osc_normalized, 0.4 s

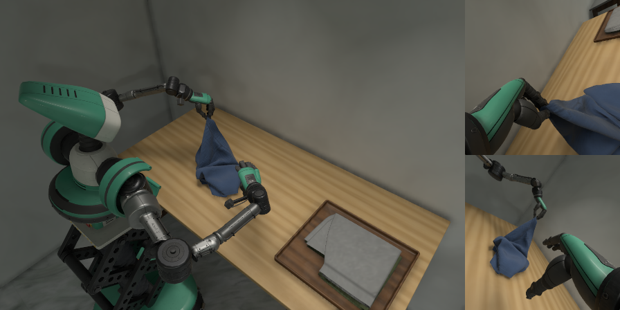R 397 -383 1004, 33 47 -82, 47 67 57, 96, tips 15 -12 123, 21 106 124, 4 106 125, -13 107 122, -28 104 102. L 588 -29 1048, 14 -11 -98, -78 61 -18, 0, tips 16 -34 123, 21 -48 125, 5 -47 126, -12 -47 122, -28 -48 109. Base. Camera -256 -960 1930, 54 51 -67, 65 -76 -5

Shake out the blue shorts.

[0.000, 0.000, 0.000, 0.000, 0.000, 0.000, -1.00, 0.000, 0.000, 0.000, 0.000, 0.000, 0.000, 0.000, 0.000, 0.000, 0.000, 0.000, 0.000, 0.000, 0.000, 0.000, -0.050, -0.006, 0.383, -0.079, -0.089, 0.020, 1.00, 0.000, 0.000, 0.000, 0.000, 0.000, 0.000, 0.000, 0.000, 0.000, 0.000, 0.000, 0.000, 0.000, 0.000, 0.000, 0.000, 0.000, 0.000]
